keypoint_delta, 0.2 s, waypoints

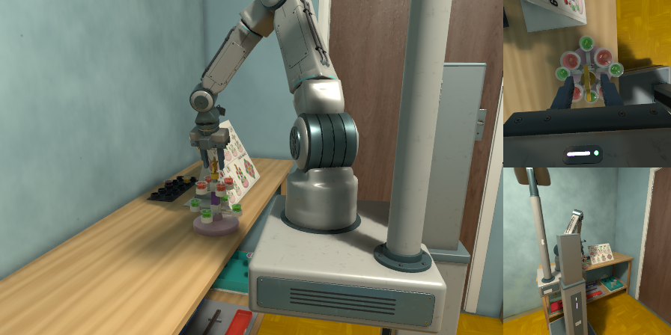R -119 313 1150, 7 96 28, 96 2 -30, 40. Base. Camera 525, 0 27 96, 100 0 0

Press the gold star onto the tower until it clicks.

R500477495500501500500501499 B500500500
